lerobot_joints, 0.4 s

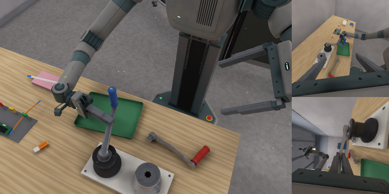R joints 24 34 -27 83 -53 69 6, 594 -133 144, 7 100 -3, -6 -3 -100, 12. L joints 57 54 -19 121 -68 89 6, 495 211 444, 12 -74 -66, -88 -39 28, 128. Torso joints 772. Camera 935 207 905, -53 -29 -80, -47 88 0
{"right_j1.pos": 24.0, "right_j2.pos": 34.5, "right_j3.pos": -26.6, "right_j4.pos": 82.8, "right_j5.pos": -52.6, "right_j6.pos": 69.0, "right_j7.pos": 5.8, "right_grip.pos": 9, "left_j1.pos": 57.3, "left_j2.pos": 54.1, "left_j3.pos": -19.3, "left_j4.pos": 121.2, "left_j5.pos": -67.5, "left_j6.pos": 89.5, "left_j7.pos": 6.0, "left_grip.pos": 100, "t1.pos": 771.5}

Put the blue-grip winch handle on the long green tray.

{"right_j1.pos": 24.3, "right_j2.pos": 34.8, "right_j3.pos": -26.0, "right_j4.pos": 84.1, "right_j5.pos": -52.0, "right_j6.pos": 68.9, "right_j7.pos": 6.0, "right_grip.pos": 0, "left_j1.pos": 57.2, "left_j2.pos": 54.1, "left_j3.pos": -19.3, "left_j4.pos": 121.2, "left_j5.pos": -67.6, "left_j6.pos": 89.5, "left_j7.pos": 5.9, "left_grip.pos": 100, "t1.pos": 771.9}
